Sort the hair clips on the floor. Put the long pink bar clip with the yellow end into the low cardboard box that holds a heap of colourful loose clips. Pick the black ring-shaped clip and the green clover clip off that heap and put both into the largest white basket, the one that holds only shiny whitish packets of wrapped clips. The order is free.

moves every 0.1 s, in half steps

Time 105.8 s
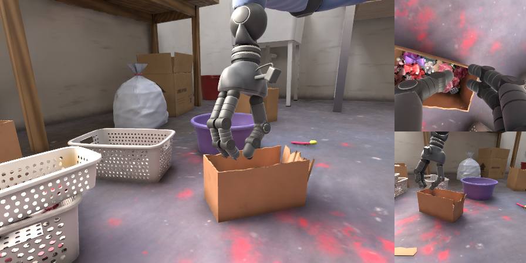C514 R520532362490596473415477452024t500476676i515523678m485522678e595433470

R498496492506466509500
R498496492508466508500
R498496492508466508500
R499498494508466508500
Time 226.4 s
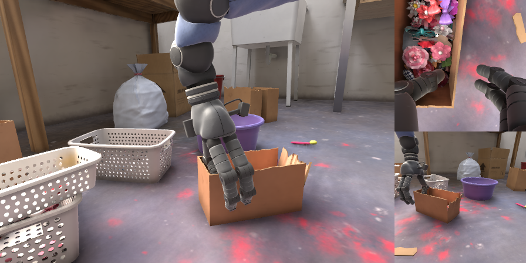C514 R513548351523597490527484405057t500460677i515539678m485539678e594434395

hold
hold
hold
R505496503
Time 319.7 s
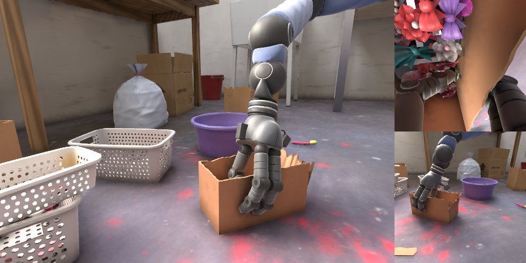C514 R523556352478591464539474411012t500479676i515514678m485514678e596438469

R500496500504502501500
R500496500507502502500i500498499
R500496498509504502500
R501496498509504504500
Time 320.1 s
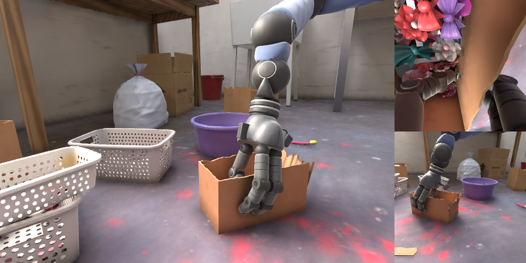C514 R523556352477592469537479410012t500479676i515513678m485514678e595437466

R501496498509504504500
R501496498511504503500i500499500
R501496498511504503500
R501496498511504503500
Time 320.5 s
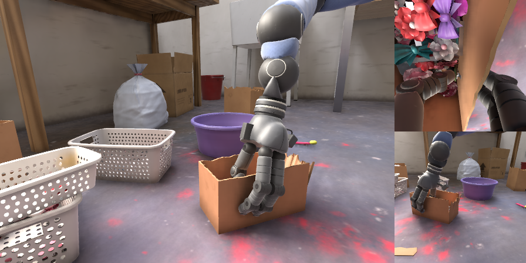C514 R523556352473593476535487407012t500479676i515513678m485513678e593436462

R501496498511504503500
R502496500509502502500t500503500i500498499
R500496500505502503500
R500496500502502501500
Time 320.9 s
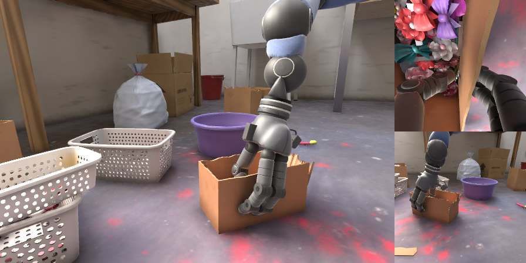C514 R523556352471594482533493406011t500480676i515513678m485513678e592435458

R502496500502500500500t500503499i500498499m500496498
hold
R500498498m500496499
hold
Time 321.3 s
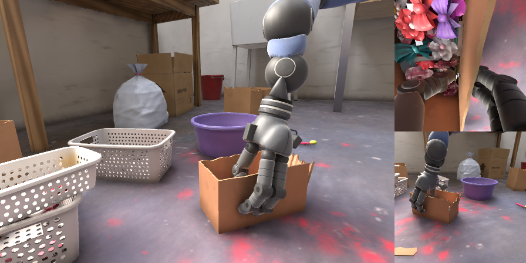C514 R523556351471594483533493406010t500480676i515512677m485513677e592435457

hold
Rt500504499i500498500
hold
hold
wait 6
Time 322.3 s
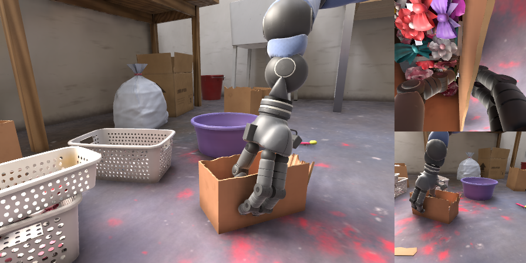C514 R523556351471594483533493406010t500480677i515512678m485512678e592435457

hold
hold
hold
hold
hold
hold
hold
hold
hold
hold
hold
hold
hold
hold
hold
hold
Rm500497499
hold
hold
hold
hold
Ri500499500
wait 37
Rm500498499
hold
Rt500501500i500499500m500499500
Rt500499500i500501500m500501500
Rt500498500i500502500m500502500
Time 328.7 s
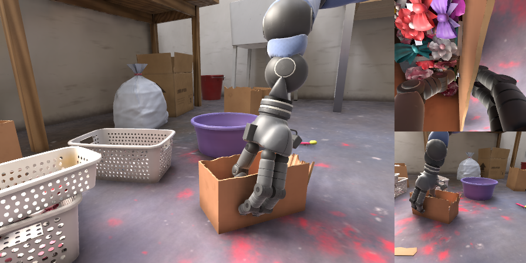C514 R523556351471594483533493406012t500479677i515513678m485513678e592435457

Rt500497500i500504500m500503500
Rt500497500m500503500
hold
Rt500501500i500505500m500504500
Rt500503500m500504500
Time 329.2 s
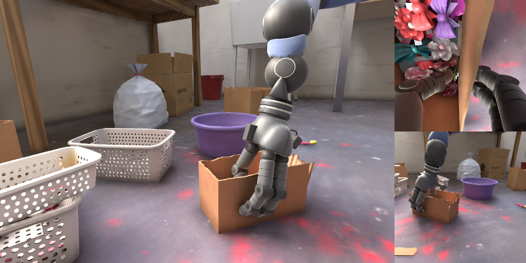C514 R523556351471594483533493406019t500476677i515517678m485517678e592435457

hold
hold
R501488498500498498500t500495500i500506500m500506500
R501480498499494496500t500494499m500506500
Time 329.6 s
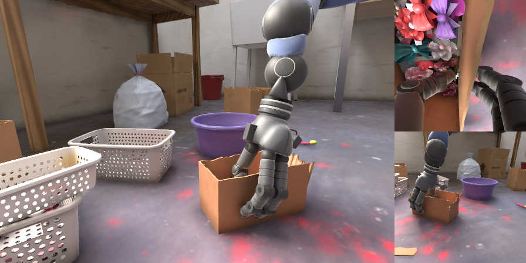C514 R523556351472594483534493406021t500477677i515521678m485520678e592434457

R502474500496486493500
R506474501493478487500t500498500
R509474502493472487500
R511478502493468489500e500486508
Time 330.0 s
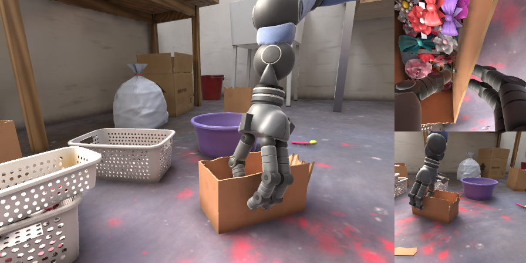C514 R525551351482595475547486413031t500472677i515525678m485525678e592431460

R512484499491466490500
R512486499489466490500
R511492502489468490500
R507496502489474490500
